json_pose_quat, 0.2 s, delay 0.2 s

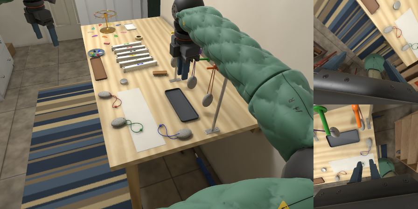R 780 -195 299, 1 -1 -100, -54 -84 0, 22. L 642 382 318, 0 0 -100, 0 -100 0, 110. Camera 245 -478 688, 60 44 -66, 59 -81 0
{"right": {"position": [0.780, -0.195, 0.299], "rotation": [0.001, 0.960, -0.281, 0.006], "gripper": 0.022}, "left": {"position": [0.642, 0.382, 0.318], "rotation": [0.001, -1.000, -0.001, 0.001], "gripper": 0.110}}

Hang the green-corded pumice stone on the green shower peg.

{"right": {"position": [0.741, -0.141, 0.199], "rotation": [0.002, 0.981, -0.195, 0.001]}, "left": {"position": [0.643, 0.381, 0.318], "rotation": [0.001, -1.000, 0.000, 0.001]}}
